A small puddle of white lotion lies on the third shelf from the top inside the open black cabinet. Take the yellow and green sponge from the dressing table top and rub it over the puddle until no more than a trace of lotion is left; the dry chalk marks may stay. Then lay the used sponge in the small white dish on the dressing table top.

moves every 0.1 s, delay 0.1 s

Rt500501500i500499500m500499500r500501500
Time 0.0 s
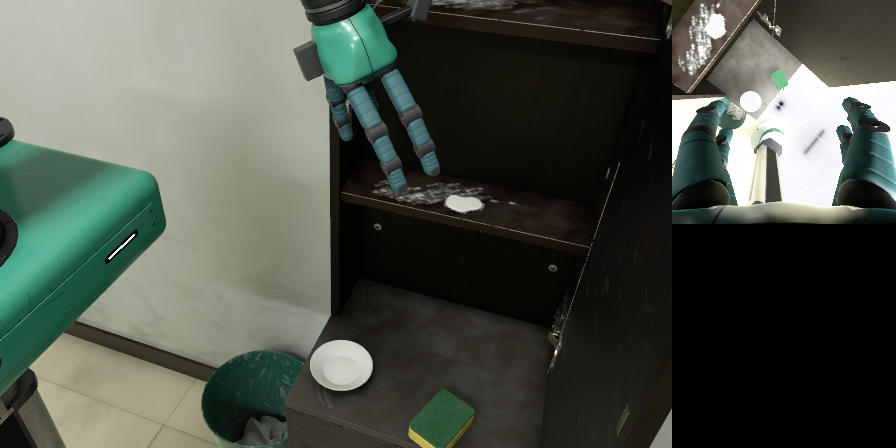C538 R513582388533594497533486407126t518426647i518574647m482574647r482426647e453465363

R503506500502499500500t500512500i500488500m500488500r500512500
R509514499504497500500
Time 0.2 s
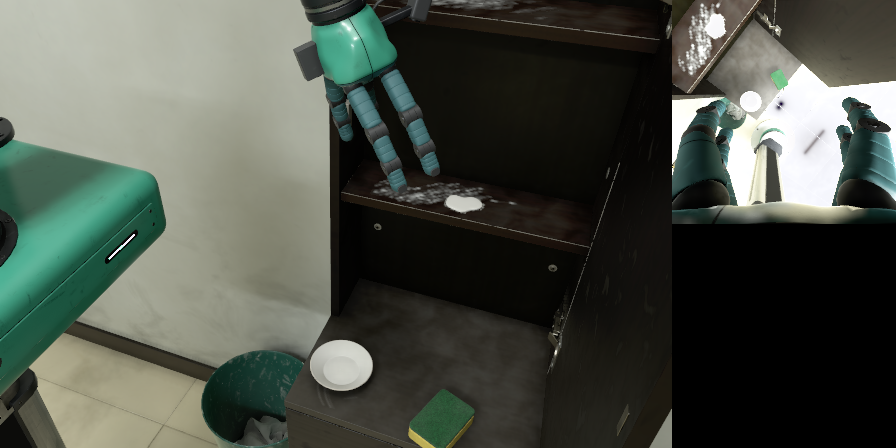C538 R513582389533594497533486407126t518427647i518573647m482573647r482427647e453465363

R516527499507494500500t500510499i500490499m500490499r500510499
R522539498510491500500t500507499
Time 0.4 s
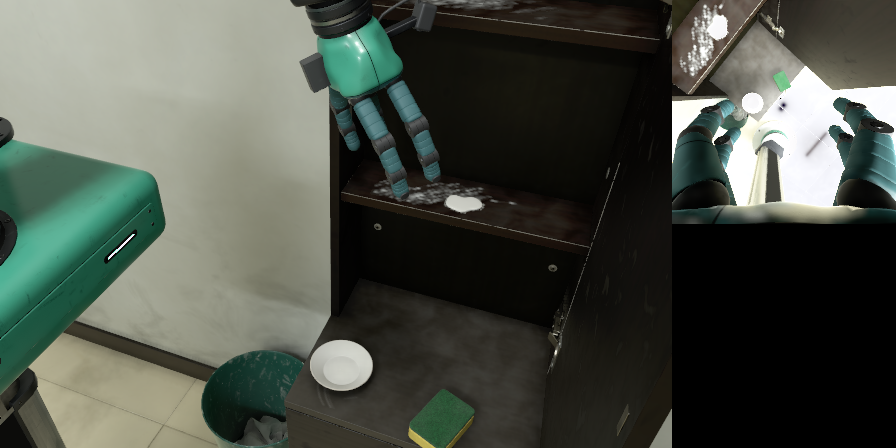C538 R516586388533594501536489407109t518437647i518562647m482562647r482438647e455466364

R524548498511490499500t500506500i500496500m500496500r500504500
R525552496511489498500t500498501i500497501m500497501r500503501
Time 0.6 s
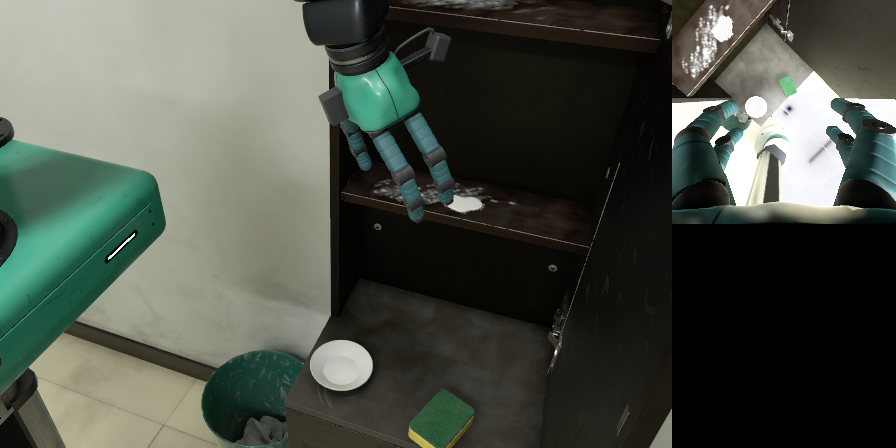C538 R520595388532594510542496409103t518442646i518560646m482560646r482440646e462470364

R523553496510490496500t500499501i500490501m500490501r500510501
R521554496508491495500t500501500i500498500m500498500r500502500
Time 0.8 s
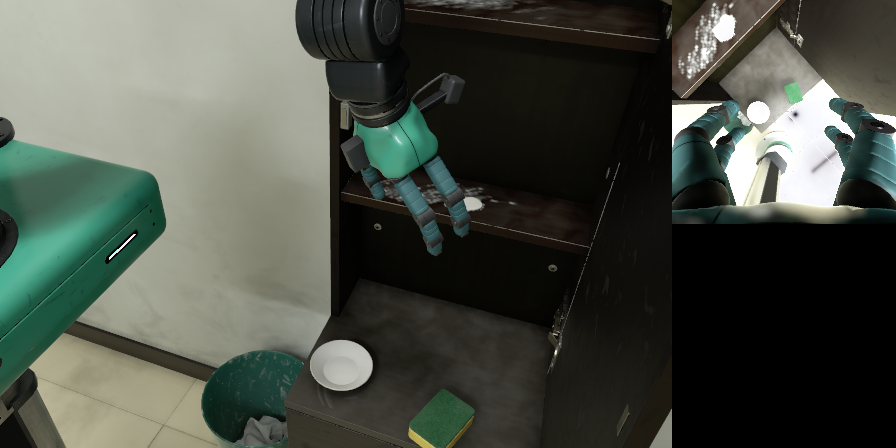C538 R525606388532593520548502413101t518441647i518558647m482558647r482442647e473476364

R518554496506492495500t500501500
R515556495505492495500t500506500i500495500m500495500r500505500
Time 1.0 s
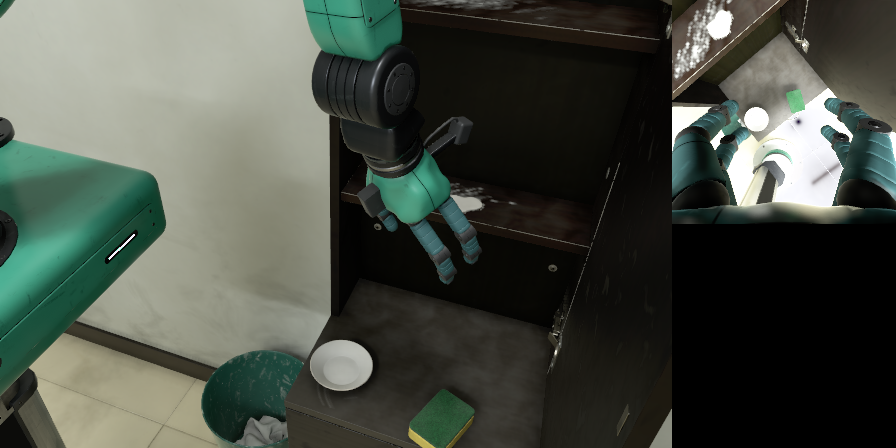C538 R529617388534590526554504416096t518442647i518554647m482554647r482446647e484485364

R512557494504493496500t500500499i500501500m500501500r500499500
R510557494503493496500t500504500i500495500m500495500r500505500
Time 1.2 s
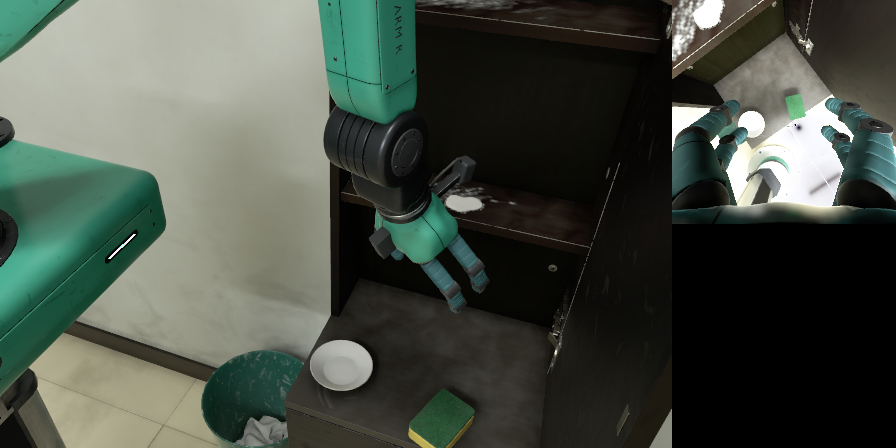C538 R532628387535588531558505419093t518444647i518553647m482553647r482447647e493496363

R508557495502494496500t500499499i500504499m500504499r500496499
R506557494501494497500
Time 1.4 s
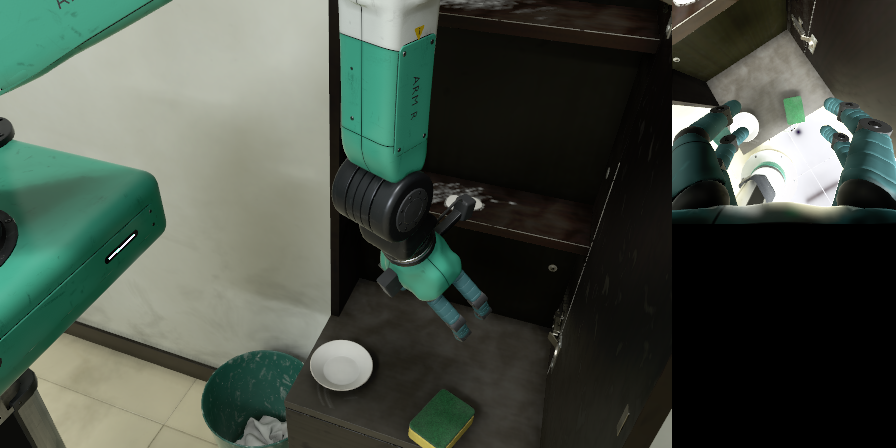C538 R534637386535587534561505421093t518444647i518553647m482553647r482447647e501507362

R504557494500494498500t500499500
R504558494500495498500
